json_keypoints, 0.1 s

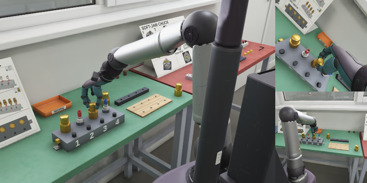R 525 180 97, -1 0 -100, 87 49 -1, 21, tips 15 29 125, 24 65 125, 6 65 126, -10 41 57, -22 41 51. Base. Camera -397 541 644, 77 -47 -44, -51 -86 2
{"arm": {"points": [526.3, 179.9, 217.2, 506.8, 170.1, 97.4, 542.7, 190.2, 97.0], "thumb": [15.1, 28.8, 124.5], "index": [23.9, 65.3, 125.0], "middle": [5.9, 64.8, 125.5], "ring": [-10.0, 41.2, 57.1], "little": [-21.6, 41.2, 51.3]}, "base": [0.0, 0.0, 0.000]}

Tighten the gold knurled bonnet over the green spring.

{"arm": {"points": [526.0, 180.3, 217.4, 512.3, 177.7, 97.4, 538.2, 182.6, 97.3], "thumb": [16.7, 41.9, 121.3], "index": [22.8, 59.5, 123.4], "middle": [5.6, 57.7, 122.7], "ring": [-10.4, 41.4, 56.9], "little": [-21.3, 41.3, 50.7]}, "base": [0.0, -0.2, 0.000]}
